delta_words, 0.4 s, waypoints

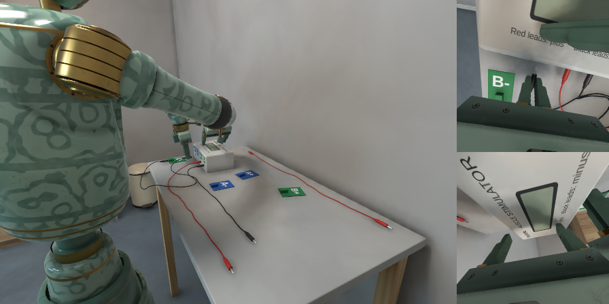R -76 307 1075, -24 74 63, -93 1 -36, 91. L -195 360 1032, 11 99 5, 36 1 -93, 9. Base. Camera 400, -1 32 95, 100 3 0

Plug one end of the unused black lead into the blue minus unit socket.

R down 10 away 1 tipaway 0 L right 15 down 5 away 3 tipaway 0 close 8 B500500500
